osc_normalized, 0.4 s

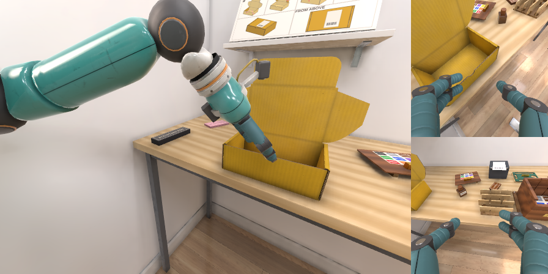R 445 -319 951, 81 13 -58, 15 -99 -1, 69, tips 0 -44 145, 12 43 147, -12 42 146. L 494 131 921, 51 -39 -76, -72 -68 -13, 60, tips 0 39 146, 12 -38 146, -12 -38 147. Base. Head 34 22. Camera 185 52 1056, 77 52 -38, 56 -83 0

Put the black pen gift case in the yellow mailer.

[0.000, 0.000, 0.000, 0.000, 0.000, 0.000, -0.10, 0.000, 0.000, 0.000, 0.000, 0.000, 0.000, 0.000, 0.000, 0.000, 0.144, 0.390, -0.042, 0.243, -0.079, -0.471, -0.07, 0.000, 0.021, -0.001, 0.000, -0.022, -0.005, 0.000, -0.023, -0.001, 0.000, 0.000, 0.000, 0.000, 0.000]
